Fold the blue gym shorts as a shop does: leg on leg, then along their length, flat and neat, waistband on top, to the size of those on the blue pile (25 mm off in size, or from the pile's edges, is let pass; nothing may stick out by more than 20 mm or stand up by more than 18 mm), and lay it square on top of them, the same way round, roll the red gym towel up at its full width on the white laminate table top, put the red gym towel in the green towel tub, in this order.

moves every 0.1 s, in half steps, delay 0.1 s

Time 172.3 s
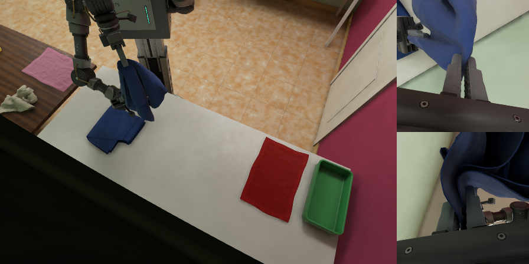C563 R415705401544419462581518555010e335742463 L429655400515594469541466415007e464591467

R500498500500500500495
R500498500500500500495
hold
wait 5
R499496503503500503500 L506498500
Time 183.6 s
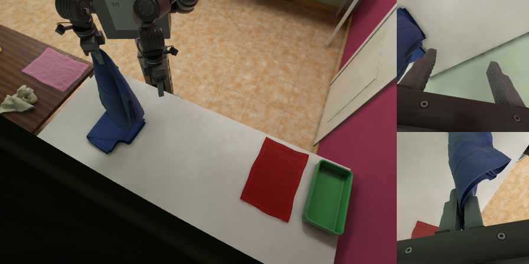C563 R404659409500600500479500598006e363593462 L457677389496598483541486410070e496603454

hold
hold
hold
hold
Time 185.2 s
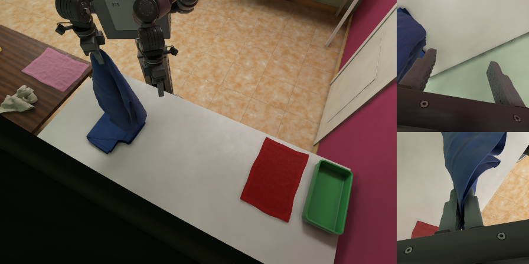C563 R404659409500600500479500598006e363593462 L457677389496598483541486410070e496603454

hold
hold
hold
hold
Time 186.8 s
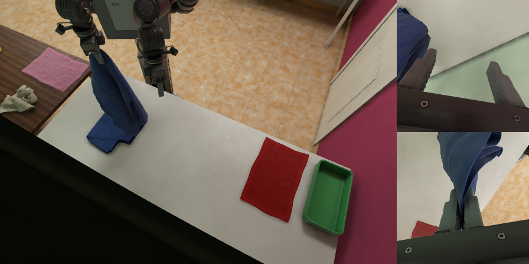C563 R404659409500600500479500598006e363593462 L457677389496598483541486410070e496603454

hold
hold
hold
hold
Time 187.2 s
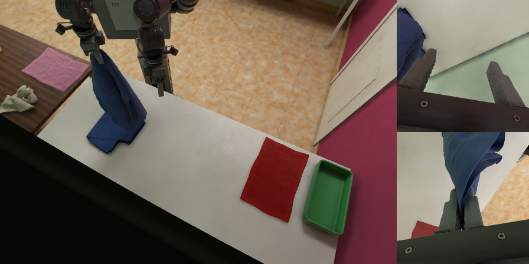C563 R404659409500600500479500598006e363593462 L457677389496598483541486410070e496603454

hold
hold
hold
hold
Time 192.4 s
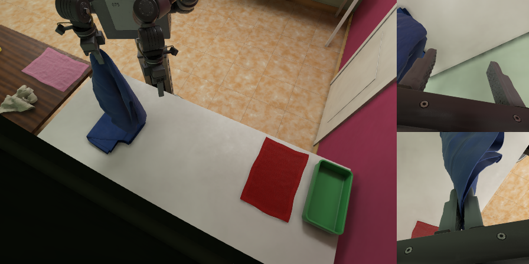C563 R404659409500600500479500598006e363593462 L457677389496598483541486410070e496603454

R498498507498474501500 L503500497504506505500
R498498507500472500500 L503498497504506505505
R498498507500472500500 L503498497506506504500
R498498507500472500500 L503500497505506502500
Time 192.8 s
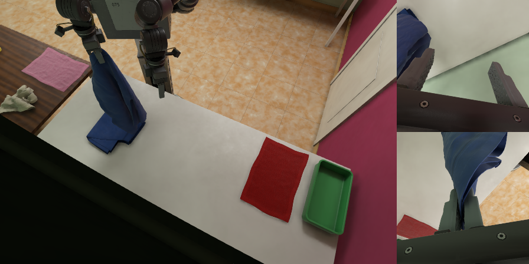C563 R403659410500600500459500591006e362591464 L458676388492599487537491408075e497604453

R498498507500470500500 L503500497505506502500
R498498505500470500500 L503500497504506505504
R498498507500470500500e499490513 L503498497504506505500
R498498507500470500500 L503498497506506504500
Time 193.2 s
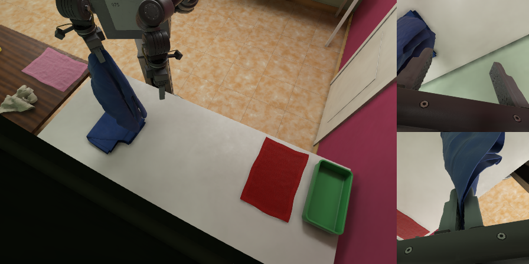C563 R403659411500600500441500581006e361590466 L459677387489599491533495406079e497605452

R498498507500468500500 L502498499506508504500
R498498507500468500500 L501498497506508504504
R497498508500468500500 L501498497506506504500
R498498507500466500500 L501498497506506504503
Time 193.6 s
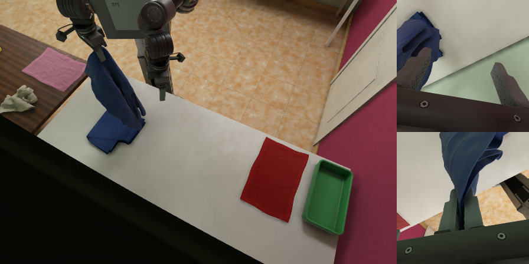C563 R403659413500600500424500565006e360588468 L459676386486599496529500404083e495606451

R498498507500466500500 L501498497506506504500
R499498509500464500500e494498502 L501498497506508504500
R499498509500464500500 L500498500507508506500
R497498508500464500500 L498498501507508506504
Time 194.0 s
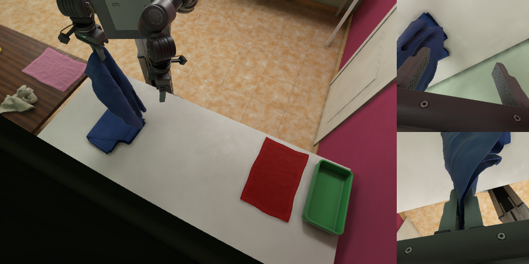C563 R402659414500600500410500545006e359588468 L459676386482598501523505403086e493607449

R497498508500464500500 L498498501506508504500
R497498510500464500500e494498500 L498496501506508504503
R499498509500464500500e492502495 L498496501507508506500
R499498509500464500500e492502495 L498496501507506506500
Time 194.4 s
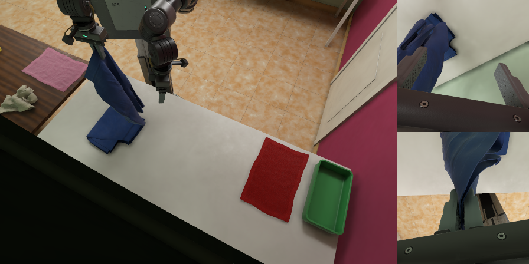C563 R402659415500600500403500523006e358587469 L459675386480598506518510402093e491607448

R498498507500462500500 L496496501506506504500
R497498508500462500500 L496496501506508504505
R497498510500462500500 L495496504507508506500
R498498511500462500500e494500500 L493496505507508506500
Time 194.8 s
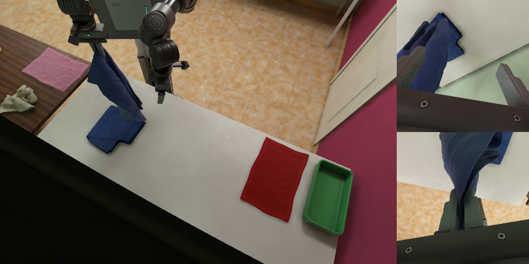C563 R402659417500600500400500494006e357586470 L458675386476596512512515402098e487609447

R497498510500462500500 L494496507507508506500
R498498507500460500500 L491496505506508504505
R498498507500460500500e495496504 L490494506507508506500
R499498509500460500500 L488494509507508506500
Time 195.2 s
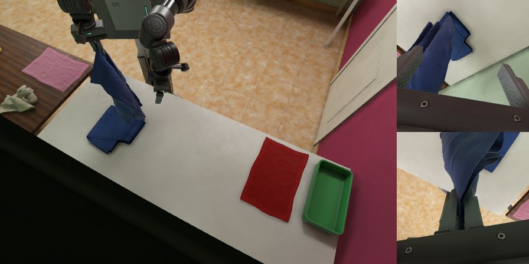C563 R401659418500600500405500470006e356586470 L457674387474595517507520402103e485609446

R497498510500462500500 L492496507
R497498510500464500500
R498498507500476500500
L501500502500500500503
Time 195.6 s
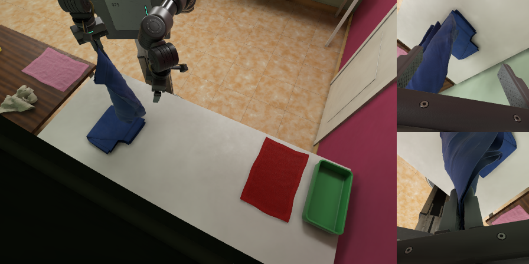C563 R401659420500600500416500445006e354585472 L455673388472594520503522403103e484610446

hold
hold
hold
L500498500
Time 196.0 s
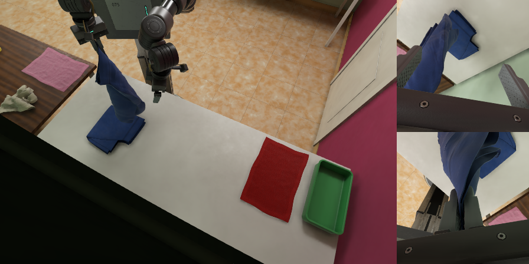C563 R401659420500600500417500445006e354585472 L455674388472594520503522403106e484610446

hold
hold
hold
hold
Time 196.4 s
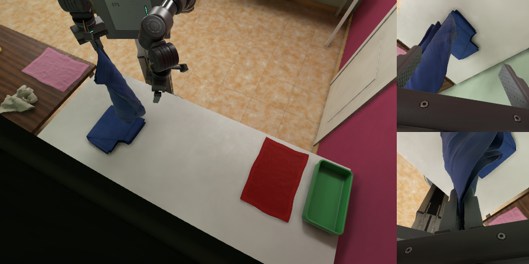C563 R401659420500600500417500445006e354585472 L456673388472594520503522403106e484610446

hold
R500498500 L498500501
R497498499
hold
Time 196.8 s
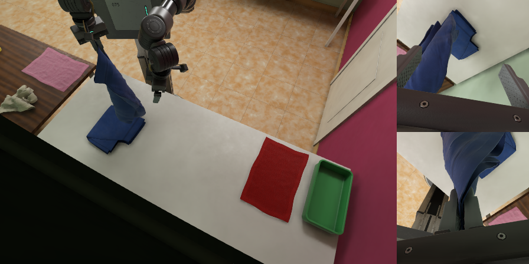C563 R401659420500600500417500445006e354585472 L455673388472594520503522403106e484610446

hold
R501498502
hold
hold
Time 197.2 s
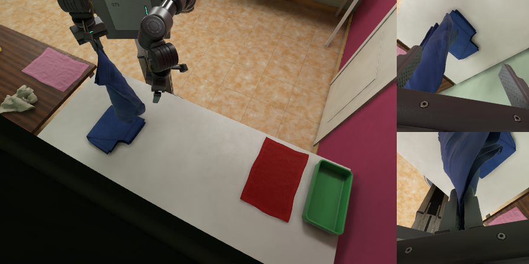C563 R401659420500600500417500445006e354585472 L455673388472594520503522403106e484610446

R500498504500484500500e495504493 L495498504503504503500
R498498507500468500500 L490496508504506505500
R497498508500460500500e493500498 L490498508
R497498508500462500500 L495498504501502502500
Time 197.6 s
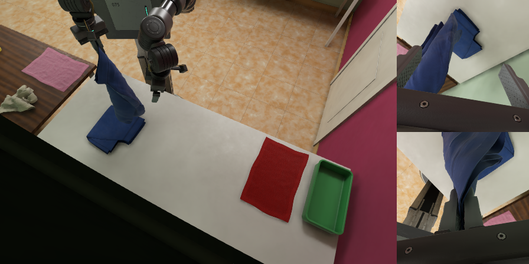C563 R400659421500600500428500431006e353586471 L454673389471593523500524403106e483610446

R498498507500476500500
hold
hold
hold
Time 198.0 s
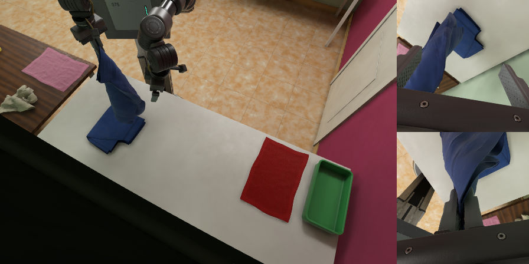C563 R400659421500600500435500424006e353585471 L454673389470593523500524403106e483610446

hold
hold
R501498502
hold
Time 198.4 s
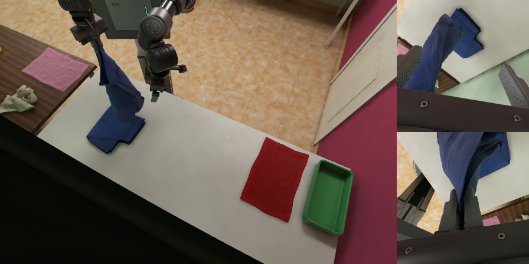C563 R400659421500600500435500424006e353585471 L454673389470593523500524403106e483610446

hold
hold
hold
hold
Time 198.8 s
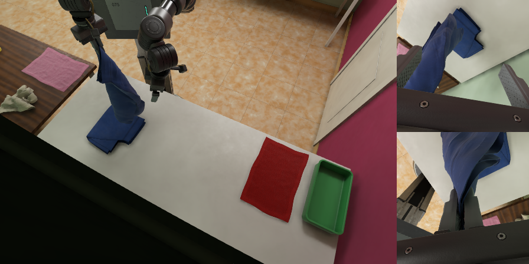C563 R400659421500600500435500424006e353585471 L454673389470593523500524403106e483610446

hold
hold
hold
hold
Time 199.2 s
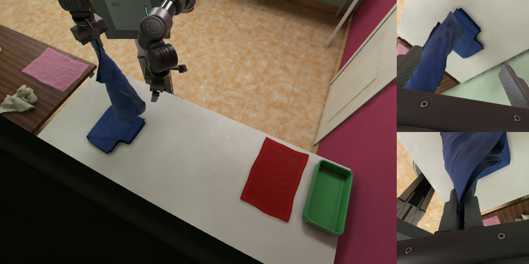C563 R400659421500600500435500424006e353585471 L454673389470593523500524403106e483610446

hold
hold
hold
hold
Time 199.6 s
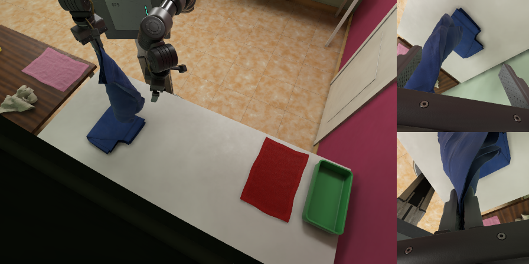C563 R400659421500600500435500424006e353585471 L454673389470593523500524403106e483610446

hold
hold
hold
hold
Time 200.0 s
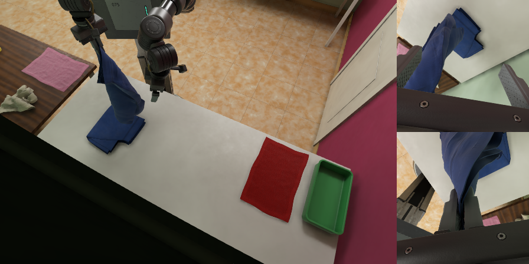C563 R400659421500600500435500424006e353585471 L454673389470593523500524403106e483610446

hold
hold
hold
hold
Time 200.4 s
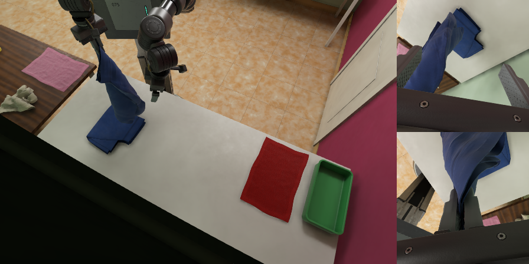C563 R400659421500600500435500424006e353585471 L454673389470593523500524403106e483610446

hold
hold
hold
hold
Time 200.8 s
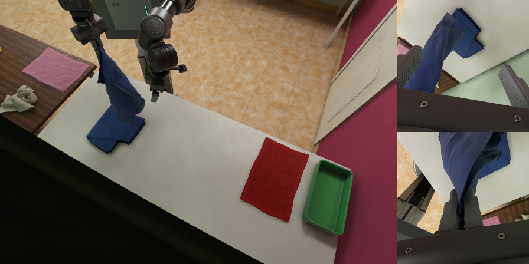C563 R400659421500600500435500424006e353585471 L454673389470593523500524403106e483610446

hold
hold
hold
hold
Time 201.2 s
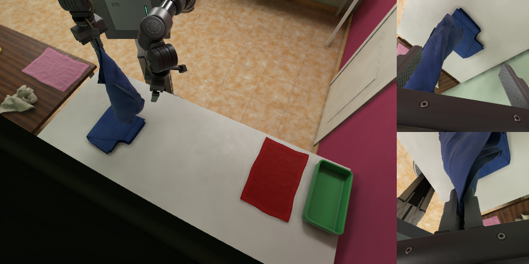C563 R400659421500600500435500424006e353585471 L454673389470593523500524403106e483610446

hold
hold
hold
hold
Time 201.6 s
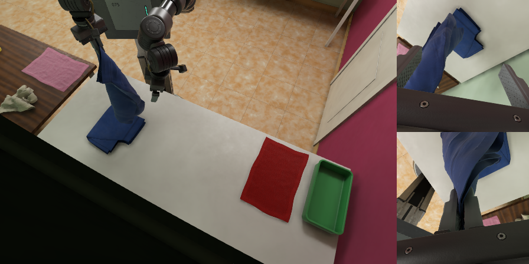C563 R400659421500600500435500424006e353585471 L454673389470593523500524403106e483610446

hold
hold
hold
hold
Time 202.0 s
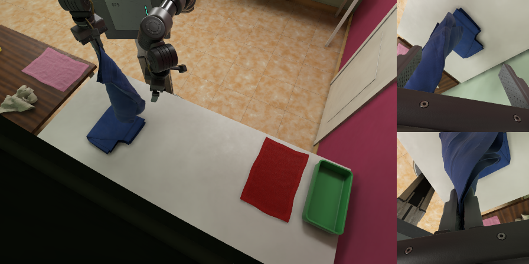C563 R400659421500600500435500424006e353585471 L454673389470593523500524403106e483610446

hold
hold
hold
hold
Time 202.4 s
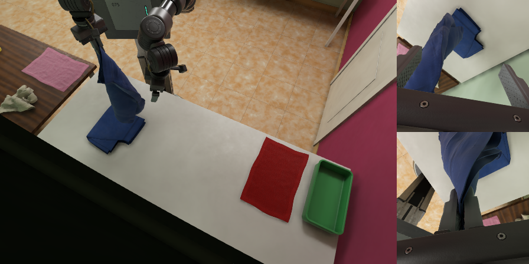C563 R400659421500600500435500424006e353585471 L454673389470593523500524403106e483610446

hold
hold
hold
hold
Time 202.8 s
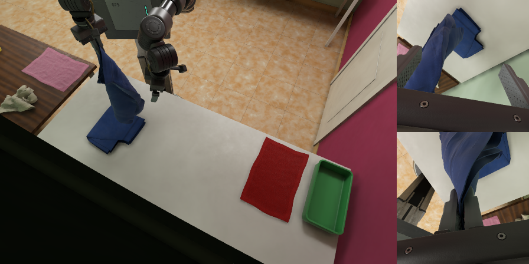C563 R400659421500600500435500424006e353585471 L454673389470593523500524403106e483610446

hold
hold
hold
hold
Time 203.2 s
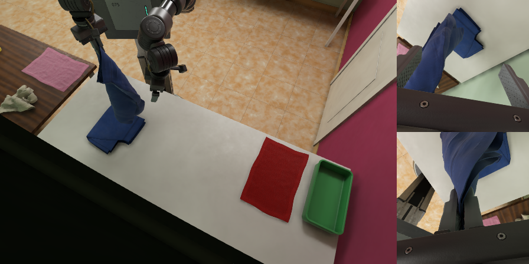C563 R400659421500600500435500424006e353585471 L454673389470593523500524403106e483610446

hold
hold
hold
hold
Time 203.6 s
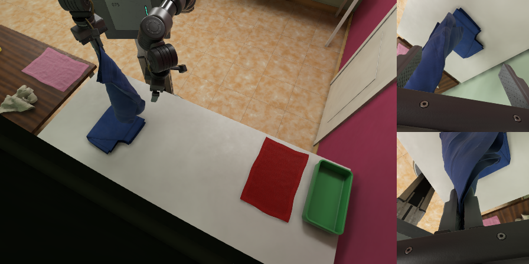C563 R400659421500600500435500424006e353585471 L454673389470593523500524403106e483610446

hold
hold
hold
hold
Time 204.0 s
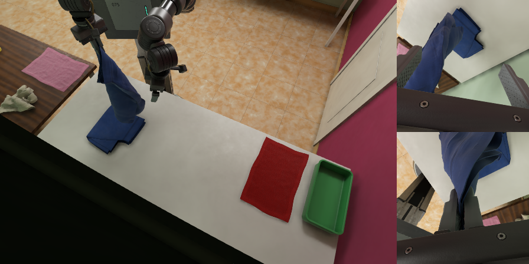C563 R400659421500600500435500424006e353585471 L454673389470593523500524403106e483610446

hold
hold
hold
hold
R499498503500490500500 L492496507
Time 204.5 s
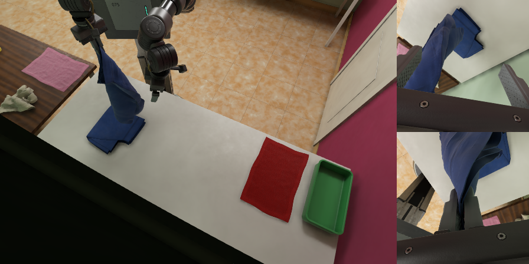C563 R400659421500600500435500424006e353585471 L454673389470593523500524403106e483610446

R500498504500482500500e496504495 L484492515503502501500
R498498507500478500500 L481490518
R498498507500476500500 L479490517503502501500
R498498505500474500500 L478490515503504501500
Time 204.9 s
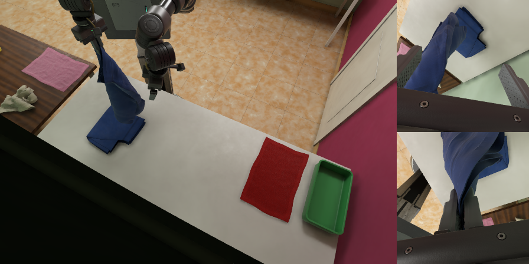C563 R400659422500600500443500418006e352586471 L452672391470592524499525403106e483609446

R498498507500472500500 L481490516503504503500
R498498507500472500500 L481490516503504503500
R498498507500470500500e496498500 L481490518504504505500
R500498506500470500500 L479490519506506504500
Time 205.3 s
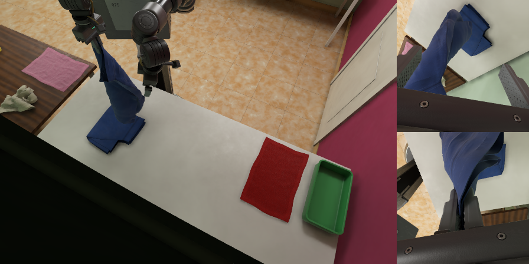C563 R400659423500600500460500408006e352585472 L447670394469591527496527404106e482608447

R498500507500470500500 L481490516506506504500
R498500507500468500500 L478490515506506504500
R498498507500468500500e494500502 L479490517506508504500
R498498507500468500500 L479490519506508504500
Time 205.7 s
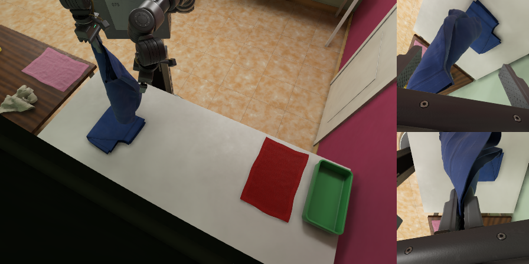C563 R400659424500600500480500402006e351584473 L443668397468589532491531405106e480607448

R498498507500468500500e492504495 L479490519506508504500
R498498507500466500500 L479488517507508506500
R499498509500466500500 L479488517507508506500
R497498510500466500500 L479490517508508505500
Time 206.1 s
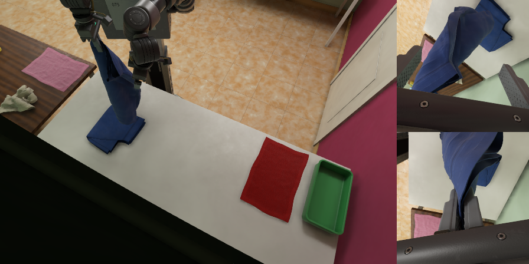C563 R399659426500600500504500400006e349585472 L439666401467587537485534407106e478607448

R499498509500466500500 L479490519508508505500
R498498507500466500500e496500501 L479490519508510505500
R498498507500468500500 L479490517507510506500
R498498507500468500500e493500498 L481492516507510506500
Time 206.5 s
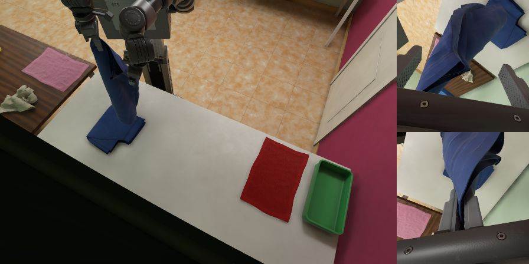C563 R399659427500600500530500405006e348584474 L434664405467583545477539411106e474608448

R498500507500468500500 L481490516509510507500e501502497
R498500507500468500500 L481490516509510507500e503504497
R501498508500468500500 L482492515508508505500e500506496
R501496508500470500500e496500501 L482492515507508506500e499506496
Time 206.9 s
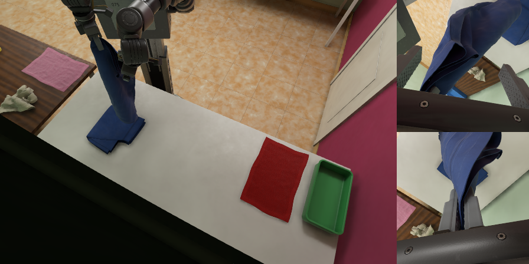C563 R398660428500600500548500412006e348584474 L430662407466579551470543415106e474608447

R498498507500470500500e493504494 L482492515508508505500e500506494
R496498506500472500500 L482492514509510507500e500508494
R498500505500472500500 L482492514508510505500e500508494
R500498504500474500500 L484492513507508506500
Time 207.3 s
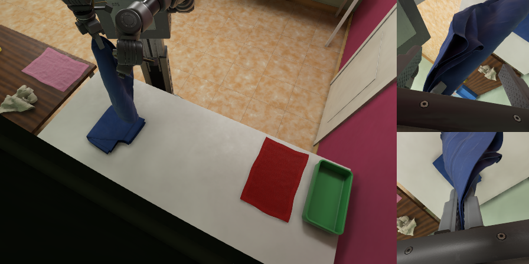C563 R398659430500600500567500426006e346584474 L426660411467574559462547420106e474610446

R500498506500474500500 L486492514507508506500
R499496509500476500500 L488492513507508506500
R498498507500478500500 L487494511506506504500e502510493
L492496507503504503500
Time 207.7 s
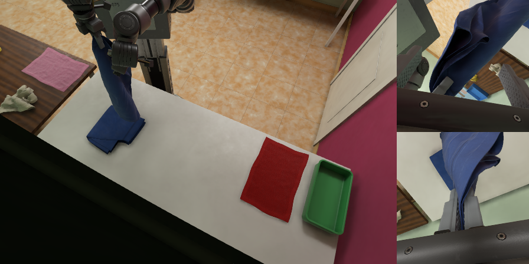C563 R398659431500600500579500439006e346583476 L423659413468570564455549425106e473611445

hold
hold
L500500500
hold
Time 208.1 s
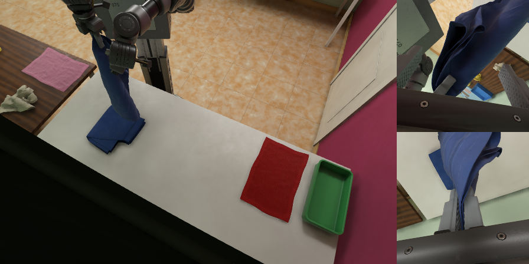C563 R398659431500600500582500442006e346583476 L423659413468569565454549426106e474612445

R501498502500498500500
hold
hold
hold
